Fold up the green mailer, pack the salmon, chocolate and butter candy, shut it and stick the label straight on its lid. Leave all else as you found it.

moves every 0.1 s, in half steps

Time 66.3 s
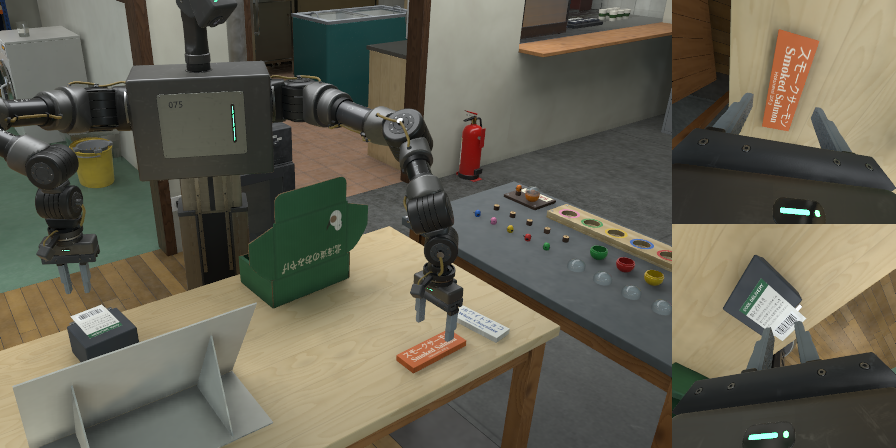C526 R357689549500600500401500489029e304593561 L557713546500600500440500580082e542615600

hold
L500498503
hold
hold
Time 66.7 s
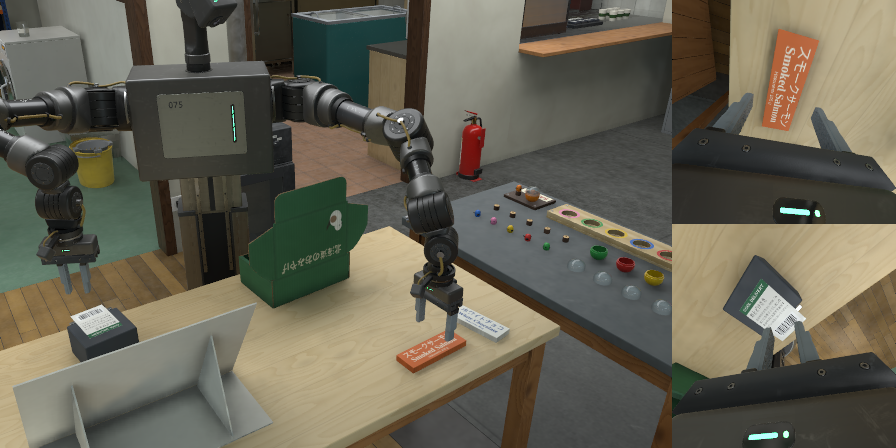C526 R357689549500600500401500489029e304593561 L557713546500600500440500580082e542615600

hold
L498522501500500500497
L497544502
L497560505500502500500
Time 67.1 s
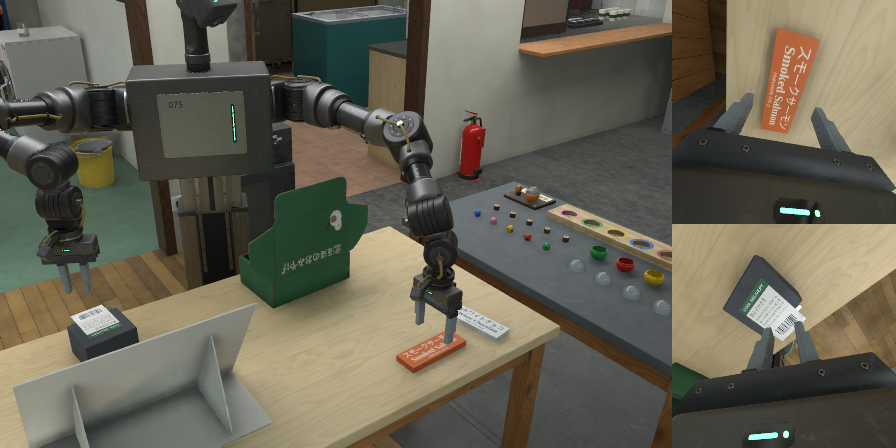C526 R357689549500600500401500489029e304593561 L556716546500600500440500580079e542618600

L498556501500502500496
L500548500
L499536498500500500496
L500524500
